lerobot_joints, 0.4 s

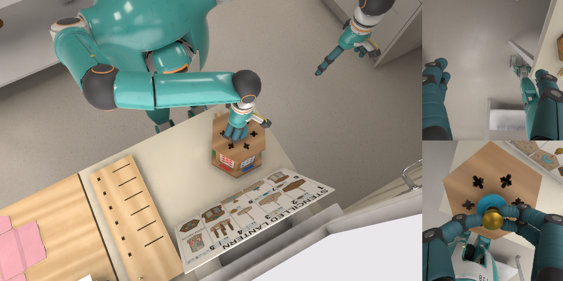R joints 126 26 -95 78 -59 79 -50, 444 73 1057, 0 0 -100, 52 -86 0, 20, tips 0 -21 129, 12 16 130, -12 16 130. L joints 92 96 -65 97 -73 101 -65, 416 433 1107, 0 0 -100, 0 -100 0, 126, tips 0 75 145, 12 -74 147, -12 -74 147. Torso joints 475. Base. Camera 733 -149 1885, -33 15 -93, 47 88 -3
{"right_j1.pos": 126.3, "right_j2.pos": 26.4, "right_j3.pos": -95.1, "right_j4.pos": 78.2, "right_j5.pos": -59.1, "right_j6.pos": 78.5, "right_j7.pos": -49.5, "right_grip.pos": 16, "right_thumb_x.pos": 0.0, "right_thumb_y.pos": -20.6, "right_thumb_z.pos": 129.4, "right_index_x.pos": 11.5, "right_index_y.pos": 16.3, "right_index_z.pos": 130.2, "right_middle_x.pos": -11.5, "right_middle_y.pos": 16.2, "right_middle_z.pos": 130.4, "left_j1.pos": 92.2, "left_j2.pos": 96.2, "left_j3.pos": -65.0, "left_j4.pos": 97.2, "left_j5.pos": -73.2, "left_j6.pos": 101.1, "left_j7.pos": -65.0, "left_grip.pos": 100, "left_thumb_x.pos": 0.0, "left_thumb_y.pos": 75.1, "left_thumb_z.pos": 145.4, "left_index_x.pos": 11.5, "left_index_y.pos": -74.1, "left_index_z.pos": 146.5, "left_middle_x.pos": -11.5, "left_middle_y.pos": -74.1, "left_middle_z.pos": 146.5, "t1.pos": 474.8, "forward.pos": 0.0, "left.pos": 0.0, "turn_left.pos": 0.0}

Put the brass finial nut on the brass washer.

{"right_j1.pos": 131.9, "right_j2.pos": 25.7, "right_j3.pos": -103.3, "right_j4.pos": 78.5, "right_j5.pos": -51.5, "right_j6.pos": 73.5, "right_j7.pos": -1.8, "right_grip.pos": 4, "right_thumb_x.pos": 0.0, "right_thumb_y.pos": -17.1, "right_thumb_z.pos": 128.1, "right_index_x.pos": 11.5, "right_index_y.pos": 13.2, "right_index_z.pos": 129.0, "right_middle_x.pos": -11.5, "right_middle_y.pos": 13.2, "right_middle_z.pos": 129.4, "left_j1.pos": 92.4, "left_j2.pos": 96.4, "left_j3.pos": -64.9, "left_j4.pos": 97.4, "left_j5.pos": -73.2, "left_j6.pos": 101.2, "left_j7.pos": -65.0, "left_grip.pos": 100, "left_thumb_x.pos": 0.0, "left_thumb_y.pos": 75.2, "left_thumb_z.pos": 145.4, "left_index_x.pos": 11.5, "left_index_y.pos": -74.1, "left_index_z.pos": 146.5, "left_middle_x.pos": -11.5, "left_middle_y.pos": -74.1, "left_middle_z.pos": 146.5, "t1.pos": 474.2, "forward.pos": -0.2, "left.pos": 0.1, "turn_left.pos": 0.0}
